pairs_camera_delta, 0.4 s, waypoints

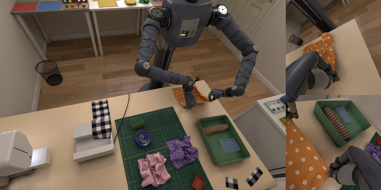R 328 72 1036, -12 44 89, 58 76 -30, 0, tips 15 46 124, 21 53 126, 4 50 125, -12 47 122, -28 49 110. L 543 35 1085, 0 67 74, 58 61 -55, 0, tips 11 -49 123, 21 -43 123, 3 -57 128, -13 -47 121, -28 -49 110. Base. Camera 1677, 8 -58 -81

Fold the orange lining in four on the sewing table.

R: position x=+4 y=+36 z=+7 rotation rx=-2.5 ry=+1.7 rz=+1.4 thumb thumb_x=+3 thumb_y=+27 thumb_z=-14 index index_x=-2 index_y=-19 index_z=-8 middle middle_x=+0 middle_y=-8 middle_z=-4 ring ring_x=+0 ring_y=+0 ring_z=+0 little little_x=+0 little_y=+0 little_z=+0 | L: position x=+8 y=+35 z=+6 rotation rx=+0.5 ry=+0.2 rz=-0.1 thumb thumb_x=+7 thumb_y=-24 thumb_z=-12 index index_x=-2 index_y=+10 index_z=-6 middle middle_x=+2 middle_y=+16 middle_z=-8 ring ring_x=+0 ring_y=-1 ring_z=+0 little little_x=+0 little_y=+0 little_z=+0 | base forward=+0 left=+0 turn_left=+0.0
